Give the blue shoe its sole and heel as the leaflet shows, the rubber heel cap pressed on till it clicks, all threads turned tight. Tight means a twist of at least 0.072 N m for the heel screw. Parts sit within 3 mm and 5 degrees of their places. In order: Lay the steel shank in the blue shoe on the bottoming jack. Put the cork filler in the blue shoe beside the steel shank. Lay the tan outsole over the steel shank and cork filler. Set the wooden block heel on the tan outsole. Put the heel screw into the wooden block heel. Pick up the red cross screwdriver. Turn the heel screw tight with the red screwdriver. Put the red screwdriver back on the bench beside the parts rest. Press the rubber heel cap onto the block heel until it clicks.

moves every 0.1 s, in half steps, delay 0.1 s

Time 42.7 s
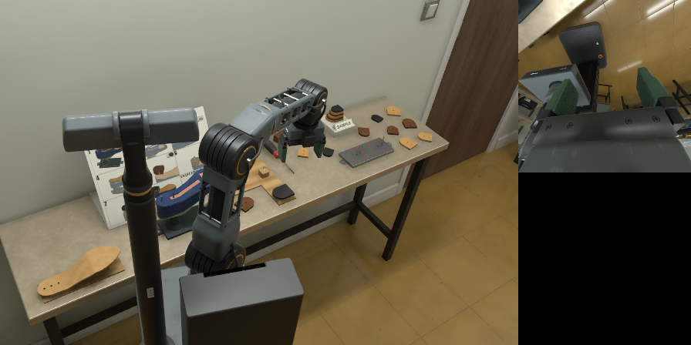C542 R542731525500600500596500527094e493672455

hold
B500500501
B500500505
B500500510
B500500516
B500500521
B500500526
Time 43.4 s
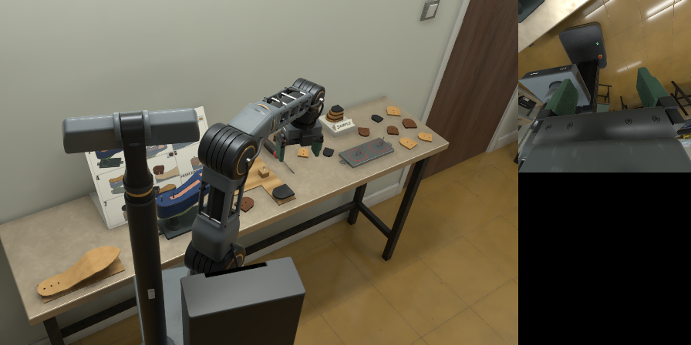C542 R539731526500600500595500530094e492672455

B500500530
B500500535
R499500502 B500500539
B500500544
B500500548
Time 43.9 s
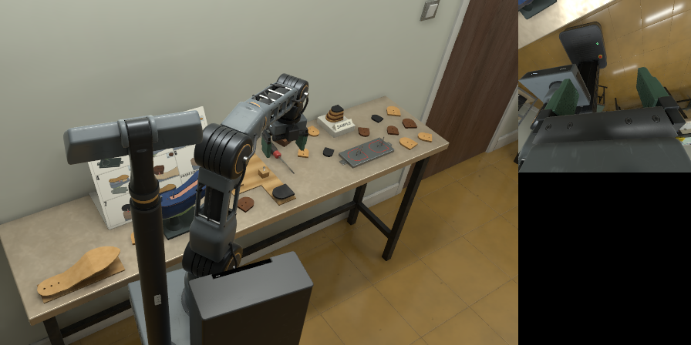C542 R527731531500600500591500542094e489672455

B500500553
B500500557
R498500499 B500500561
B500500564
B500500568
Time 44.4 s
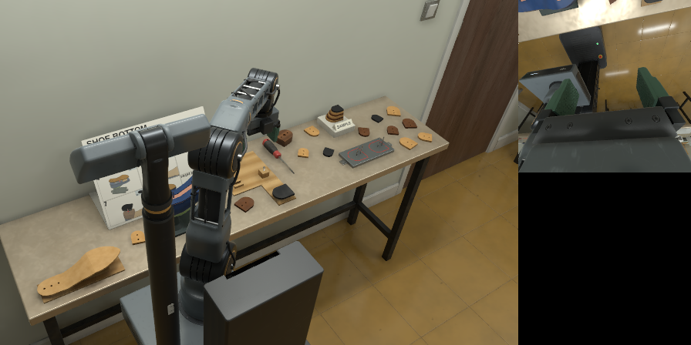C542 R509731536500600500582500557094e486672454

B500500571
B500500575
B500500577
B500500580
B500500582
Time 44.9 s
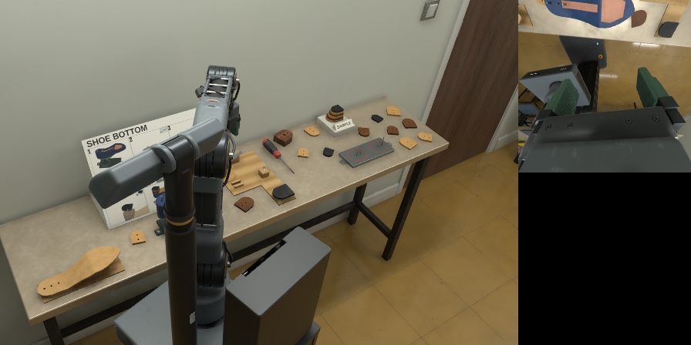C542 R479731536500600500562500578094e480672451

B500500585
B500500587
B500500589
B500500590
B500500591
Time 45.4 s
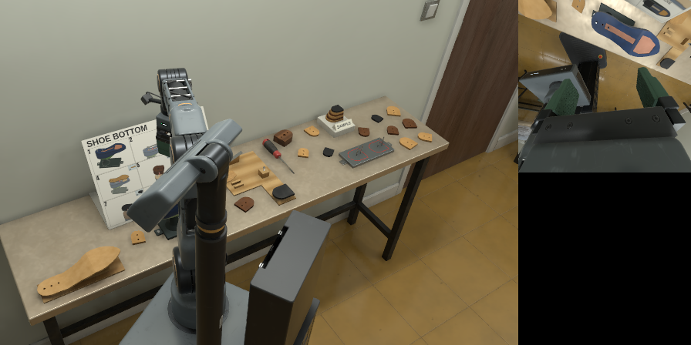C542 R448731527500600500536500593094e475672446

B500500591
B500500592
B500500592
B500500592
B500500592
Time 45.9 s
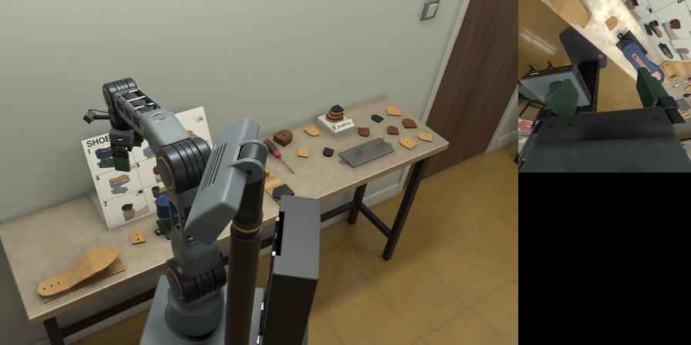C542 R420731508500600500504500600094e472672440

B500500591
B500500590
B500500589
B500500588
B500500586
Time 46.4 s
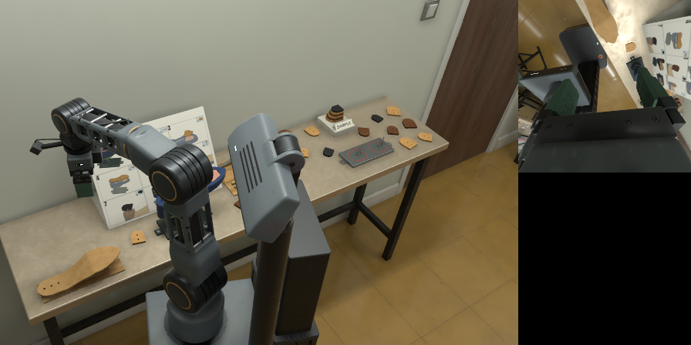C542 R402731484500600500475500597094e471672435

B500500583
B500500581
B500500578
B500500575
B500500572
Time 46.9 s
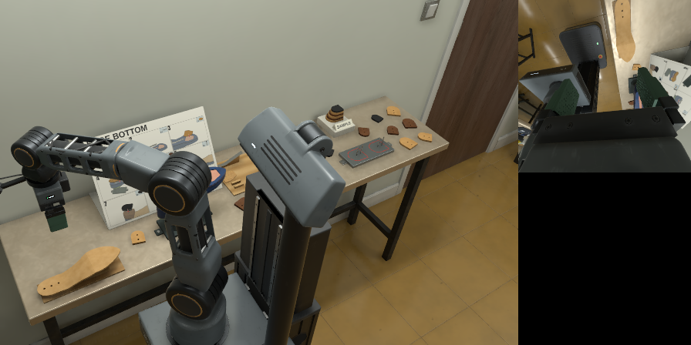C542 R391731456500600500447500585094e471672428

B500500569
B500500566
B500500561
B500500557
B500500553
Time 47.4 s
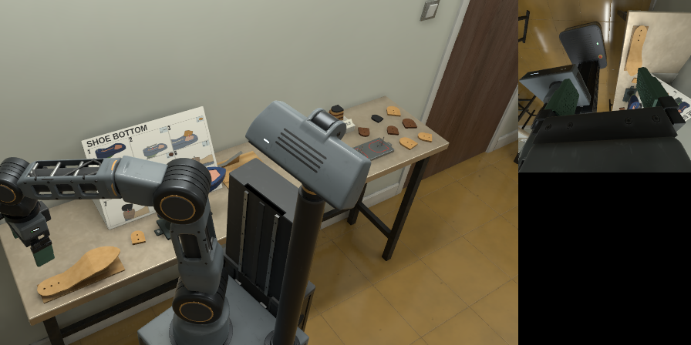C542 R389731430500600500428500570094e473672423

B500500550
B500500545
B500500540
R499500502 B500500535
B500500531
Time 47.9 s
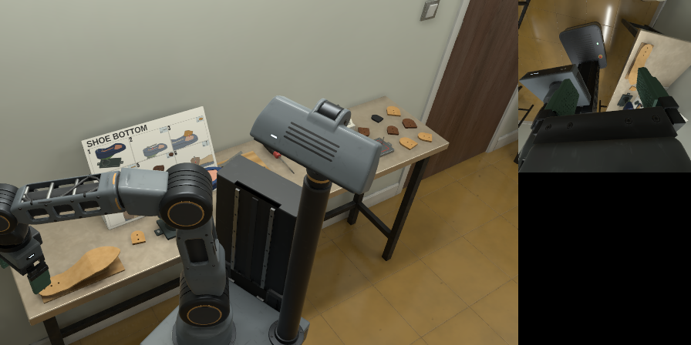C542 R391731412500600500417500556094e475672420

B500500526
B500500521
B500500516
B500500511
B500500506
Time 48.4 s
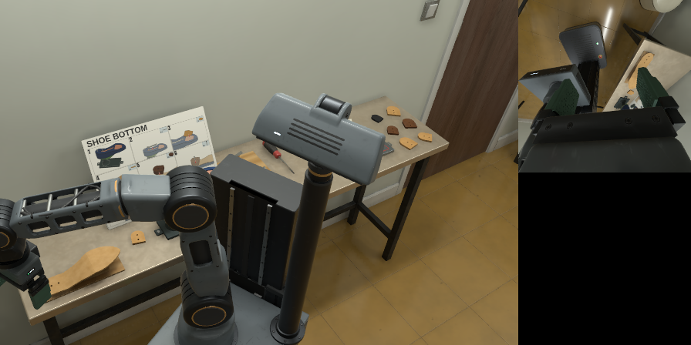C542 R393731403500600500412500548094e476672419

B497500498
B487500486
B474501469
R501498508 B460502453
B449503441
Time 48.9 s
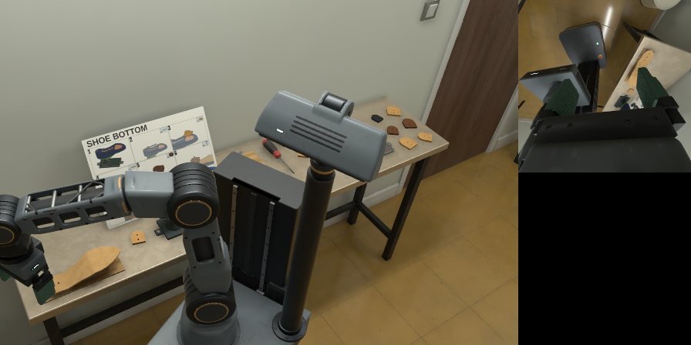C542 R395731414500600500415500553094e480672428

B441504434
B437504429
B436504429
B439504432
B445503438
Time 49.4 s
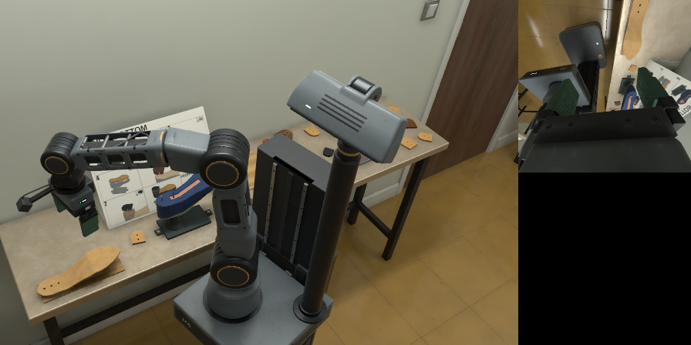C542 R411731464500600500430500572094e498672457

B454502450
B466501464
B481501478
hold
R496502495
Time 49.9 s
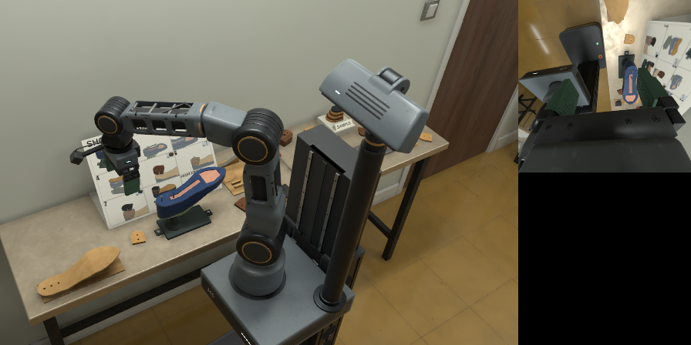C542 R427731491500600499441500581094e508672469

hold
hold
hold
hold
R509486512500500500460
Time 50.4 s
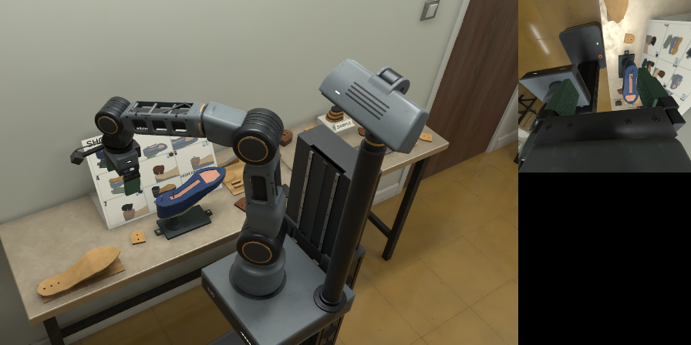C542 R426731490500600500441500581094e508672469

R524472528500500500460
R546474555499500502460
R562486580499500502460
R573500596499502502460
R574508600500502500460
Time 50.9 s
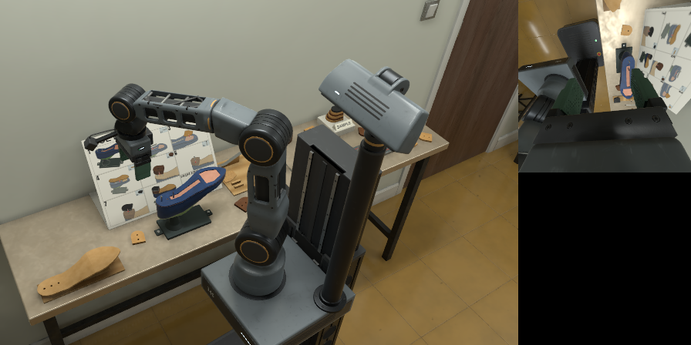C542 R436726503499600499441500581068e515672468

R573514602500502500465
R572518603
R569522604499500502500
R566526604499500502500
R565530606
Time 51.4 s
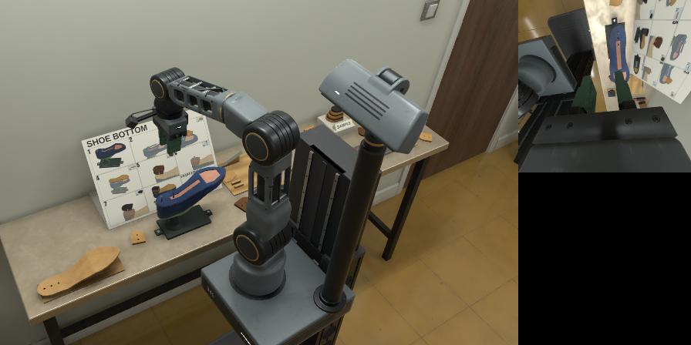C542 R455731529497600497442501581029e514672470

R564532607500502503500
R561534607
R560538606499502502500
R557542607499502502500
R554546607
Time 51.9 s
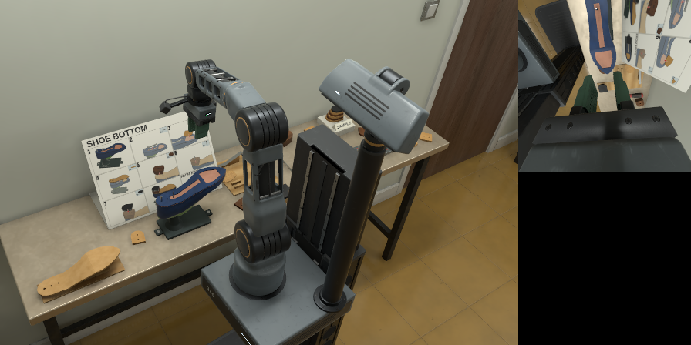C542 R471739557495600495443501582029e509674485

R550550609500502503500
R546556608
R542562606499502502500
R538566605499502502500
R530574602500502503500
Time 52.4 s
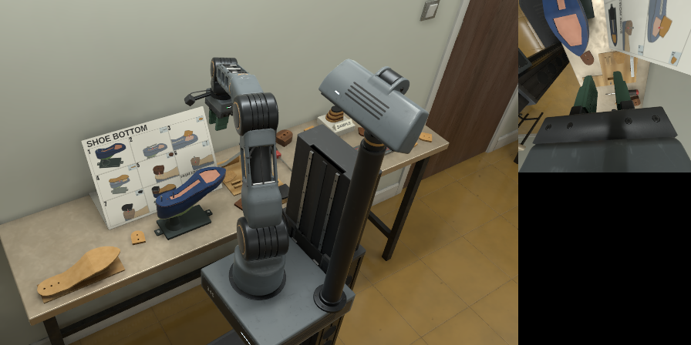C542 R483753584492600494444501583029e507685509

R524582597500500503500
R516592591500500503500
R509600583500502503500
R499610570499502502500
R495616556
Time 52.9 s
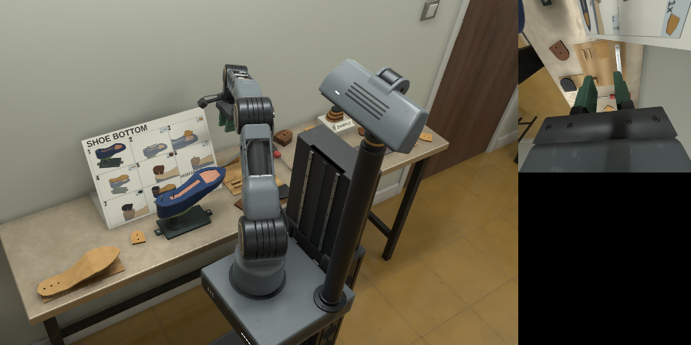C542 R488776607490599493445500584029e506706531

R491620541500500503500
R492616527
R493594512
R494566505
R496534502
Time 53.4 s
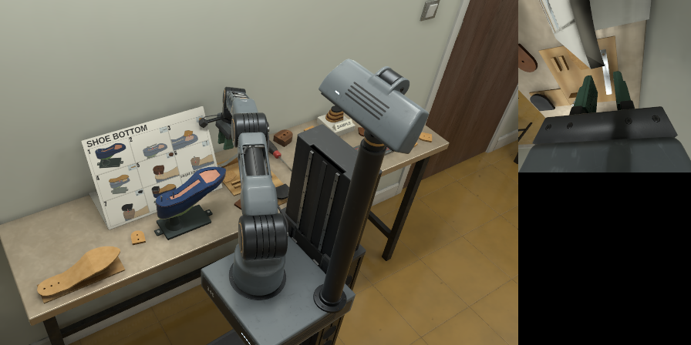C542 R487801614488599492445501584029e505722539

hold
hold
hold
hold
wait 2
R495520494500502500500
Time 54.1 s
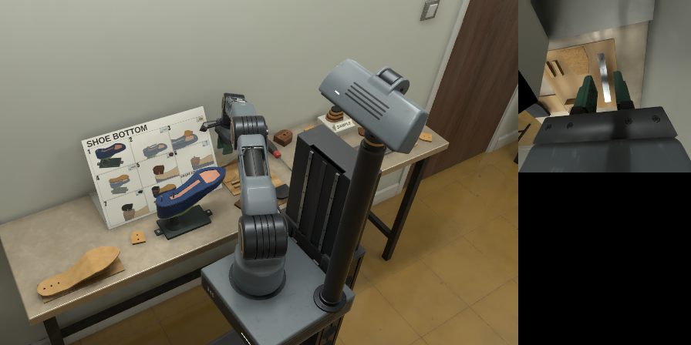C542 R487805614488599492445500584029e505725540

R490540487
R486562482
R487568485
R490558490
R494538495
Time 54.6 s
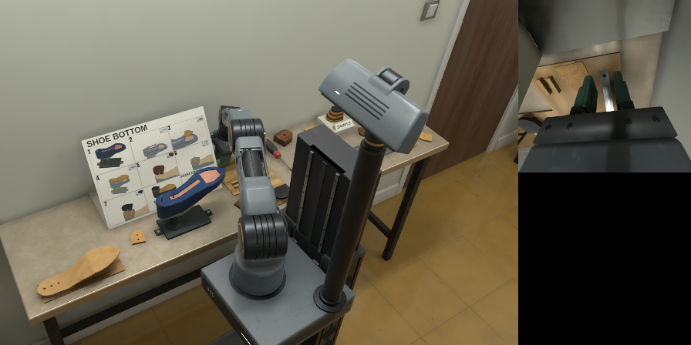C542 R484818611488599492446500584029e503728541

R498518499
hold
R500500500
hold
R500500500500500500471
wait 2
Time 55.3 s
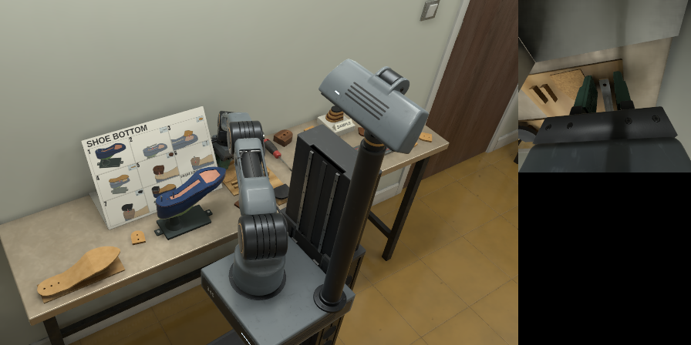C542 R483822611488599493446500584029e503730541

hold
hold
hold
hold
hold
R500480500
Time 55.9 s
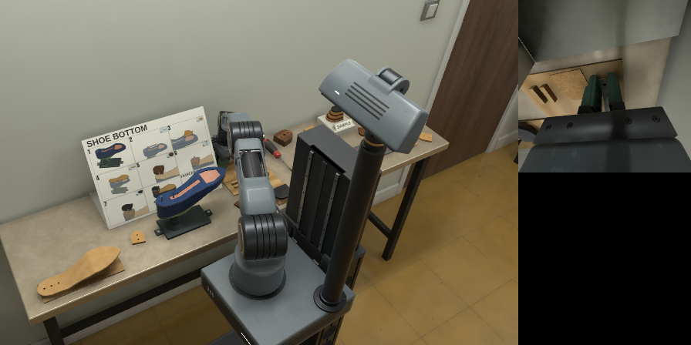C542 R484822611488599493446500584014e503730541

R501456498
R510422493
R521400483
R532388469
R536390450
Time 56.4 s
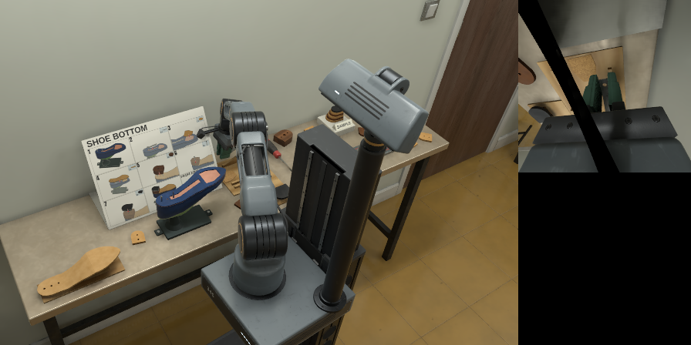C542 R487802608488599493446499584014e505714535

R530398428
R517408412
R497420399
R479432393
R462444388
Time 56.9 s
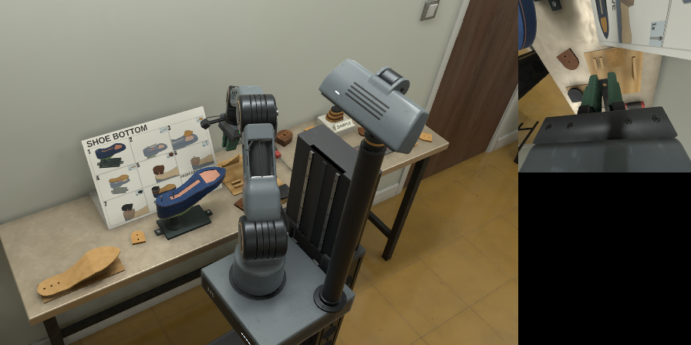C542 R489779585488599493446499584014e508689515

R451454387
R438464390
R432472392
R425480394
R421488396
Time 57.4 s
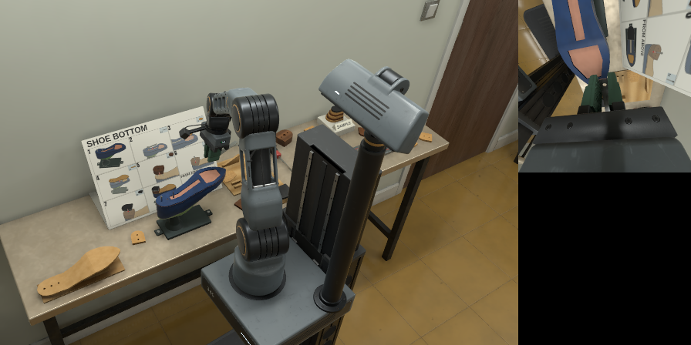C542 R474770558489599493446500584014e506677492

R417498398
R416510403
R417530411
R424548424
R448554453
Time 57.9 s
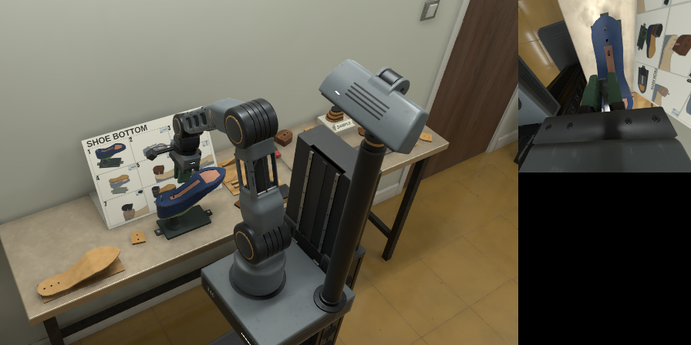C542 R455773536489599493446500584014e504675484

R475550476
R493532492
hold
hold
R499500502
hold
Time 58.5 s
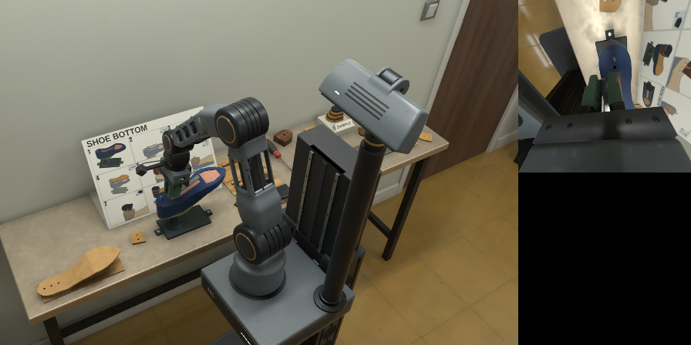C542 R450781531489599493446500584014e499676486

hold
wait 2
R500502503
R501504506
R500504510
R500504510
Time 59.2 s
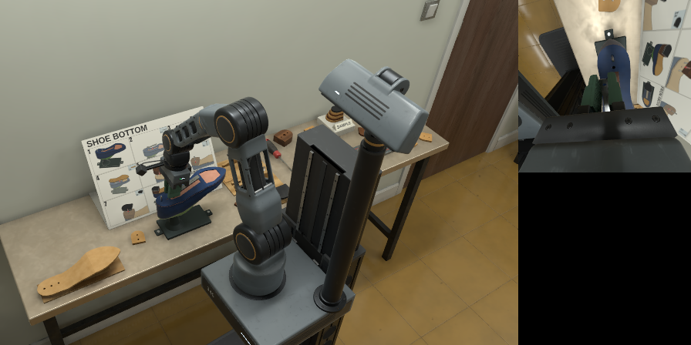C542 R450782532489599493446500584014e498677487

R500506510
R500506510
R500504510
R500504510
R501506511
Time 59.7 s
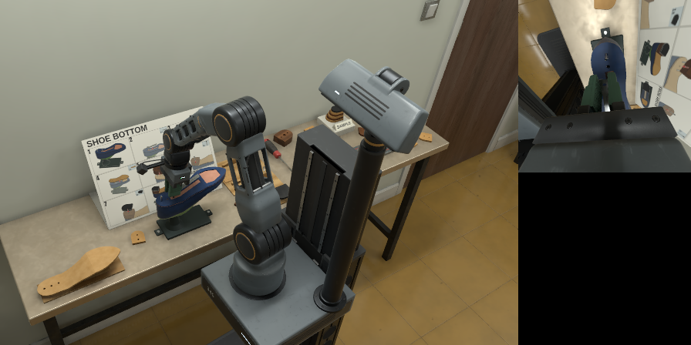C542 R450783534489599492446500584014e497677489

R500506513
R500506510
R499508504501498498500
R500510500
R498510499500500500500
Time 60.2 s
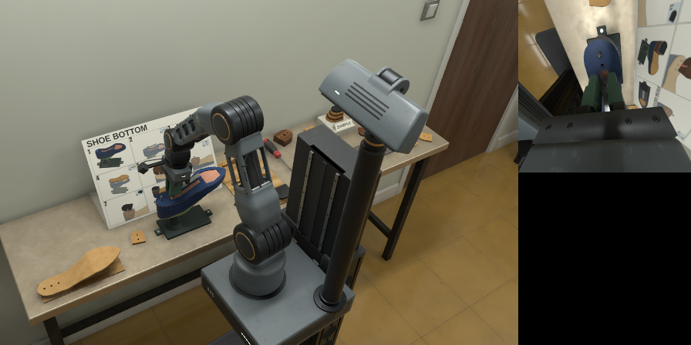C542 R450785537489599493445500584014e496679491

R500510500
R500510500
R500510500
R500510500
R500512500
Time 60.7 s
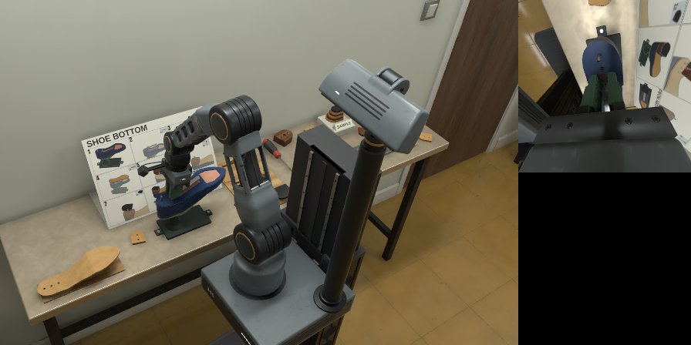C542 R450788537489599493446500584014e495679493

R500512500
R500510500
R500510500
R500500500
hold
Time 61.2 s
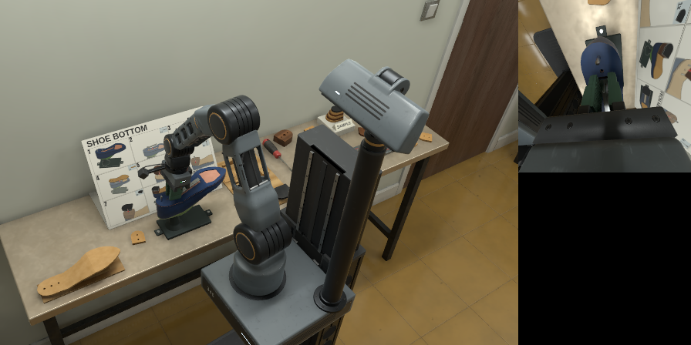C542 R450789537489599493446500584014e494680493

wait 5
R500502500
R502504501
R502506501
R500510500
R500514500
R500500500
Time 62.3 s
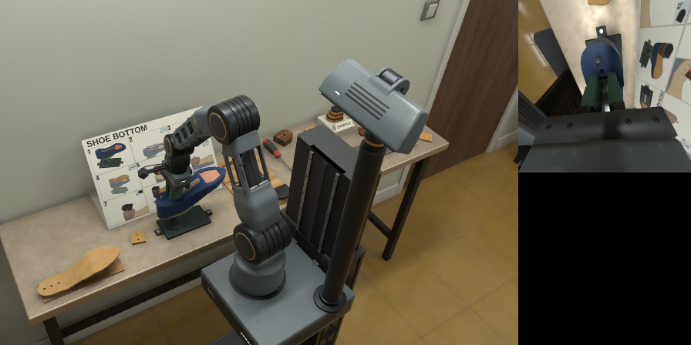C542 R450789537489599493446500584014e494680493

hold
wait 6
R503502500
R503504500
R503508500
R501512498
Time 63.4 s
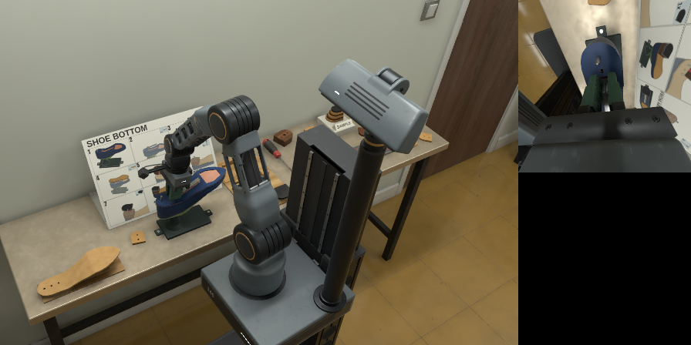C542 R450789537489599493446500584014e494680493

R501514498
R500500500
hold
hold
hold
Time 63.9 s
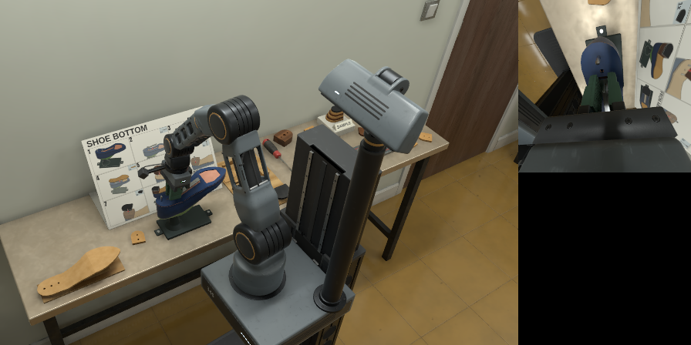C542 R450789537489599493446500584014e494680493

hold
hold
R503500500
hold
R503504500
R503506500
R503510500
R503514500
R500500500
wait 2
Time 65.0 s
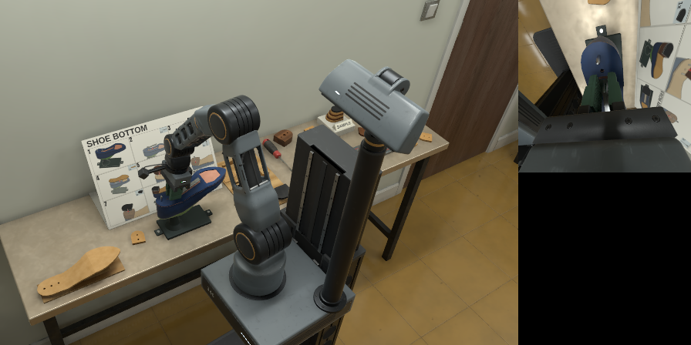C542 R450789537489599493446500584014e494680493

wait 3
R503500500
hold
hold
R503504500
R503508500
R503510500
